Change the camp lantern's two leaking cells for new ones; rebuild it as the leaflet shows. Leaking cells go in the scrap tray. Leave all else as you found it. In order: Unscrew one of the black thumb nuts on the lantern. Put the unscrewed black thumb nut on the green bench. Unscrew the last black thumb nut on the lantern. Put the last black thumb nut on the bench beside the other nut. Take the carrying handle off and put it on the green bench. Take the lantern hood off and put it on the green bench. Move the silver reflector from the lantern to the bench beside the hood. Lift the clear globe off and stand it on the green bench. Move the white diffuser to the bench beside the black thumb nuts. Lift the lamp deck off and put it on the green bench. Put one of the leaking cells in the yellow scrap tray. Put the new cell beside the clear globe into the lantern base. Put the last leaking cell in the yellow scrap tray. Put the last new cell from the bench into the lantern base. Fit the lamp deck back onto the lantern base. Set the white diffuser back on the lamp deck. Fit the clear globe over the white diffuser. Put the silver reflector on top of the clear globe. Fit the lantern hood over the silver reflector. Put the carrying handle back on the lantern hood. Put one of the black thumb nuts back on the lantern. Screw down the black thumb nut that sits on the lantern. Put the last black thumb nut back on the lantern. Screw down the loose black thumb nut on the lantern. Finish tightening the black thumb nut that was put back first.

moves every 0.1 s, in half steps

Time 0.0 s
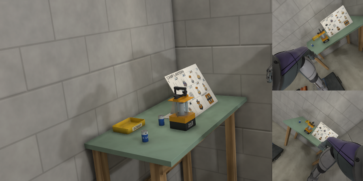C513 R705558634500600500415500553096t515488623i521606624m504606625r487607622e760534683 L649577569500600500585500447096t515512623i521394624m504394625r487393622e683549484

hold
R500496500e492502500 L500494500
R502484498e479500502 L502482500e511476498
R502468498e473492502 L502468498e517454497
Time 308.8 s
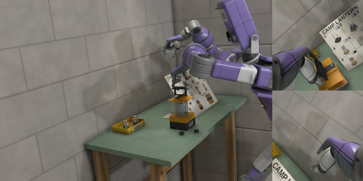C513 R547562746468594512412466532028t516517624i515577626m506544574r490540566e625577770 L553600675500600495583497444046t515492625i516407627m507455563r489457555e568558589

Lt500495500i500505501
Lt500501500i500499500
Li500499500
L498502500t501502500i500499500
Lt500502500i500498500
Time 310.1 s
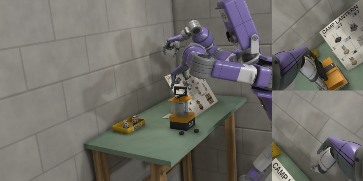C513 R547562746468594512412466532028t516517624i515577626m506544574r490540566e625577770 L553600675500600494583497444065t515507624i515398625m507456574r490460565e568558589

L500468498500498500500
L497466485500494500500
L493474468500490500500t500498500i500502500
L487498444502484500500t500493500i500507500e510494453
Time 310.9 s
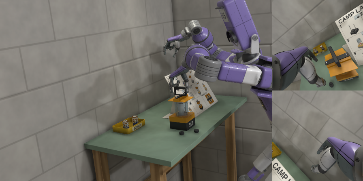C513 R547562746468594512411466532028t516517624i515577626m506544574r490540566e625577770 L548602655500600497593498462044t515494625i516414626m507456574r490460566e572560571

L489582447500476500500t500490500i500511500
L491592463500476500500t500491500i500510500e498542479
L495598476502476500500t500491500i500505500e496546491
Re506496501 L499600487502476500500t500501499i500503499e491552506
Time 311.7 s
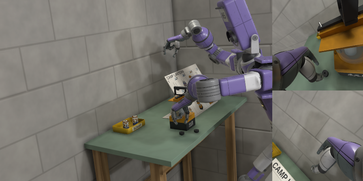C513 R547562746468594512412466532028t516517624i515577626m506544574r490540566e626576770 L546640646500600500600500495019t515478624i516431625m506456573r490460566e569582570

L502548500500490502500m500500501
L500522500500494500500
L500506500
Li499499500
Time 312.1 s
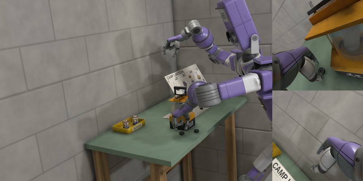C513 R547562746468594512412466532028t516517624i515577626m506544574r490540566e626576770 L546649646500600500600500502021t515478625i516429626m506456575r490460566e569586571

hold
hold
L500520498
L500536498t500496500i500503500
L500530498t500494500i500506500
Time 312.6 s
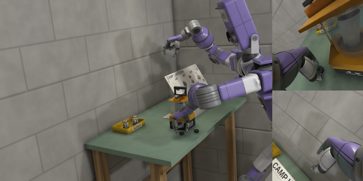C513 R547562746468594512412466532028t516517624i515577626m506544574r490540566e626576770 L546653645500600500600500502020t515478625i515429626m506456575r490460566e569589571

L500510500500502500500t500494500
Lt500494500i500506500
Lt500495500i500506500
Lt500499499i500502499
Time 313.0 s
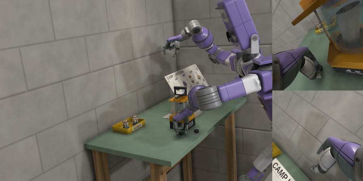C513 R547562746468594512412466532028t516517624i515577626m506544574r490540566e626576770 L546654645500600500600500501011t515472625i515434626m506456575r490460566e569590571

Lt500493498i501507498m500500499r500500499
Lt501487496i502513496m500500497r500500497
Lt501484495i502515495
Lm500500497r500500497
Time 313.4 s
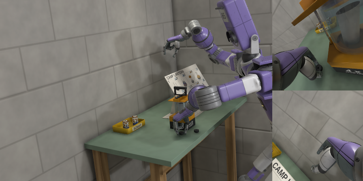C513 R547562746468594512412466532028t516517624i515577626m506544574r490540566e626576770 L546654645500600500600500501010t515471624i515436625m506456572r490460564e569590571

Lt501484495i502515495m500500497r500500497
Lm500500497r500500497
Lm500500497r500500497
L500498500t502483495i503517495m500500497r500499497
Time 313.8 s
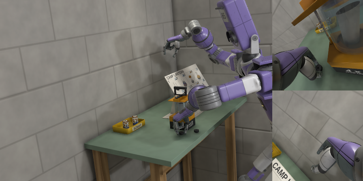C513 R547562746468594512412466532028t516517624i515577626m506544574r490540566e626576770 L546654645500600500600500501009t515470624i515436625m506456569r490460560e569590571

L500486500500498500500t502481494i503518494m500500497r500499497
L500468500500496500500i503519494m500500497
L500440500500494500500m500500497r500499498e496460501
L500416500500490500500m500500497
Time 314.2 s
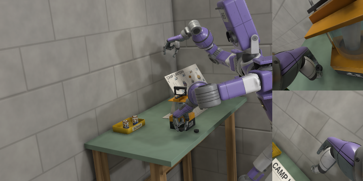C513 R547562746468594512411466532028t516517624i515577626m506544574r490540566e626576770 L546646645500600500600500504009t515470624i515436625m506456565r490458557e569585571

L502400502500488500500m500499498r500499499
L502392502498488500500e498440512
L499388506498488500500e498436518
L499390516500486500500e498432528
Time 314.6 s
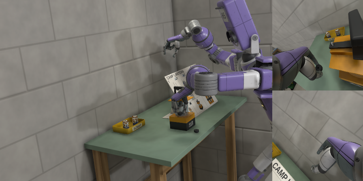C513 R547562746468594512412466532028t516517624i515577626m506544574r490540566e626576770 L546624646500600500599500513010t515470624i515436625m506455563r490457556e568573573

L498392528500486500500e503412542
L497400542498488500500e512394552
L495410562500488500500e513406572
L495432573500488500500e515424583
